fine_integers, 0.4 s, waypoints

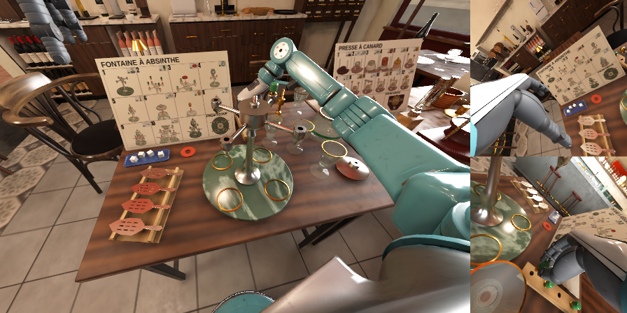R 634 -298 88, -1 0 -100, 26 97 0, 10, tips 15 31 124, 24 57 126, 6 55 125. L 549 48 372, 0 0 -100, -100 0 0, 96, tips 15 12 123, 21 -106 124, 4 -106 125. Base. Camera 220 -36 424, 60 -30 -74, -45 -89 0
63436,-29804,8781,-4081,-31100,40,1002,1534,3114,12427,2397,5748,12575,600,5484,12531,54892,4818,37234,-22224,22204,11,9600,1521,1197,12310,2119,-10567,12424,410,-10620,12529,0,0,0

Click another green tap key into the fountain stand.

60720,-27315,17749,-5190,-30752,236,0,1540,4015,12168,2290,5268,12431,580,5090,12354,54886,4830,37232,-22223,22205,9,9600,1521,1197,12310,2119,-10567,12424,410,-10620,12529,0,0,0
